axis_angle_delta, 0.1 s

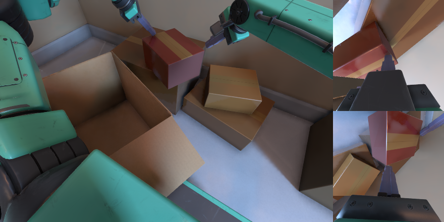R 593 165 421, 36 52 -77, 40 66 64, 0. L 596 401 398, 53 -25 -81, 69 69 24, 0. Head 32 54. Camera 114 39 700, 49 30 -82, 52 -85 0

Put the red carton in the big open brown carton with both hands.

right position: -0.5 0.2 -0.9; rotation: 0.43 0.71 -0.56 8.1
left position: 0.1 1.0 -0.1; rotation: -0.74 0.18 0.65 8.5; gripper: 0.0
